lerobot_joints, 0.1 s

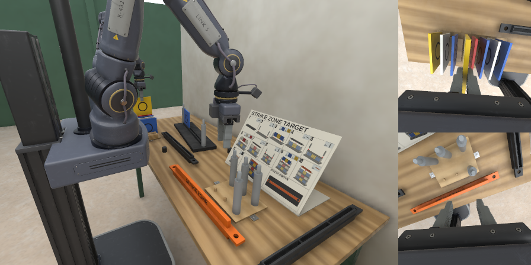R joints -17 16 -46 119 -9 40 -4, 341 -358 270, 0 0 -100, -30 -96 0, 46. L joints 43 22 -13 96 -10 46 -47, 303 564 243, 0 1 -100, 2 -100 -1, 7. Torso joints 586. Base. Camera 13 -801 502, 45 82 -35, 88 -48 0
{"right_j1.pos": -16.5, "right_j2.pos": 16.4, "right_j3.pos": -46.2, "right_j4.pos": 119.1, "right_j5.pos": -8.9, "right_j6.pos": 40.4, "right_j7.pos": -4.0, "right_grip.pos": 42, "left_j1.pos": 43.4, "left_j2.pos": 22.3, "left_j3.pos": -12.7, "left_j4.pos": 95.6, "left_j5.pos": -9.6, "left_j6.pos": 46.2, "left_j7.pos": -47.4, "left_grip.pos": 7, "t1.pos": 586.3, "forward.pos": 0.0, "left.pos": 0.0, "turn_left.pos": 0.0}

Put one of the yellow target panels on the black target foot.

{"right_j1.pos": -16.4, "right_j2.pos": 16.5, "right_j3.pos": -46.1, "right_j4.pos": 119.0, "right_j5.pos": -8.8, "right_j6.pos": 40.5, "right_j7.pos": -4.1, "right_grip.pos": 42, "left_j1.pos": 36.0, "left_j2.pos": 19.4, "left_j3.pos": -13.7, "left_j4.pos": 93.2, "left_j5.pos": -11.1, "left_j6.pos": 53.1, "left_j7.pos": -35.4, "left_grip.pos": 0, "t1.pos": 586.3, "forward.pos": -0.1, "left.pos": 0.1, "turn_left.pos": 0.0}
